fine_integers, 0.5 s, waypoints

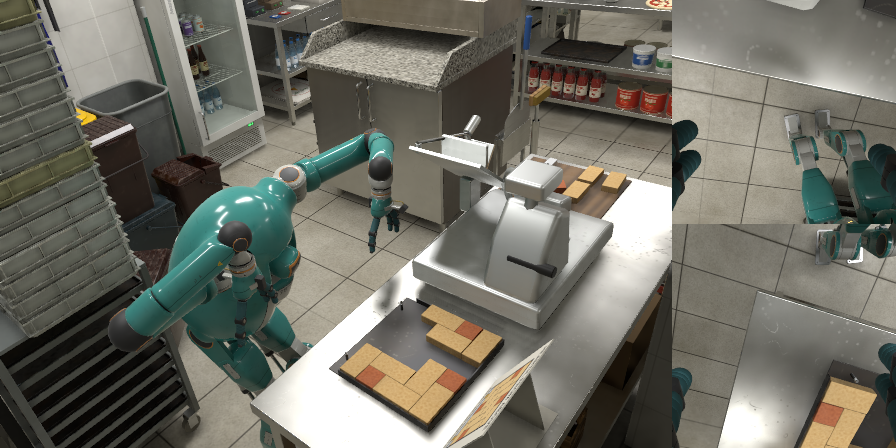R 271 -359 262, 0 0 -100, 0 100 0, 126, tips 0 -75 146, 12 74 147, -12 74 147. L 400 188 127, -1 -8 -100, -19 -98 8, 119, tips 0 69 145, 12 -68 146, -12 -67 147. Base. Camera 918 -1196 1190, -36 75 -56, 92 36 -12
27099,-35861,26178,30,31414,43,12610,0,-7491,14558,1151,7366,14673,-1152,7365,14673,40026,18835,12698,30457,-2908,-38,11931,0,6887,14508,1152,-6761,14644,-1151,-6747,14662,0,0,0

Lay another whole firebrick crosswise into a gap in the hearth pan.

27099,-35867,26157,29,31418,18,12610,0,-7487,14559,1152,7360,14675,-1151,7360,14675,38203,38868,12642,30972,-1531,24,11884,0,6876,14513,1151,-6717,14635,-1151,-6743,14668,-1,15,-1
